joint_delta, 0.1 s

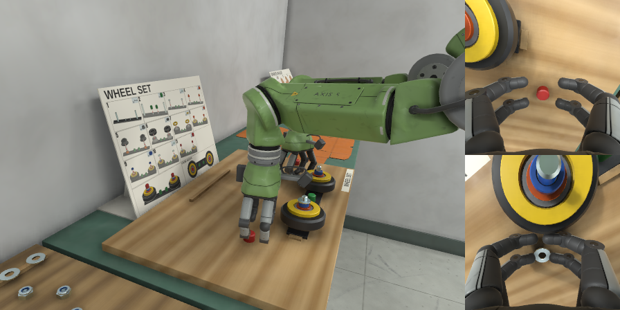R joints 11 -27 55 57 35 -106 -37, 394 -252 24, -6 4 -100, 50 86 0, 6, tips 18 -13 128, 18 8 127, -18 18 130, -18 -19 130. L joints -19 -30 63 52 32 -102 -29, 398 85 41, 0 0 -100, -16 99 0, 42, tips 18 29 131, 18 -29 131, -18 -29 130, -18 29 130. Torso joints 819. Base. Camera 246 611 387, 36 -87 -33, -92 -39 4

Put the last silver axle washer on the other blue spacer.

R495460550532527439492511t500497502i500508504m500498500r500504500 L500498501501500500500499t500500500i500500500m500500500r500500500 B500500500
